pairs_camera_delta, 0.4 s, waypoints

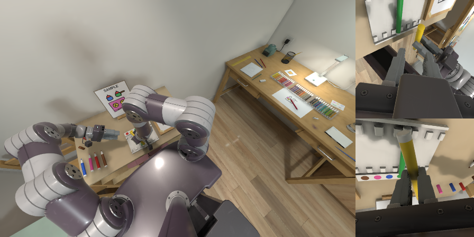R -264 130 786, -44 28 85, -59 63 -51, 16. L -379 103 733, 78 19 59, 54 -68 -50, 34. Base. Camera 859, 0 -48 -88

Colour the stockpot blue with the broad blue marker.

R: position x=-38 y=+19 z=+44 rotation rx=-1.9 ry=+20.2 rz=+10.2 grip=-15 | L: position x=-64 y=+61 z=+2 rotation rx=+5.7 ry=-18.3 rz=+2.0 | base forward=+0 left=+0 turn_left=+0.0
